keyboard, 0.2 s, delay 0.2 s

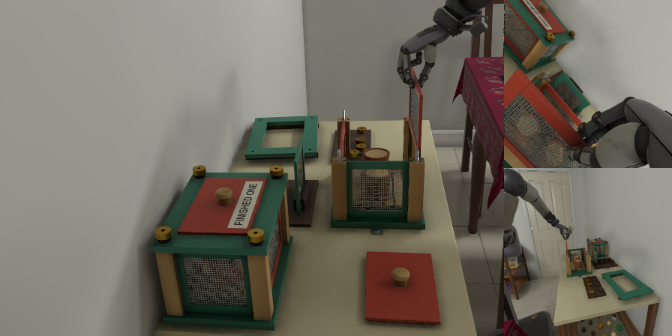R 296 392 1131, -5 100 -1, -98 -5 17, 2, tips 12 31 105, 20 46 106, 5 46 105, -9 36 48. Base. Camera 661, -4 44 90, 100 9 0

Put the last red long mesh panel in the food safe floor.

> f1 x2
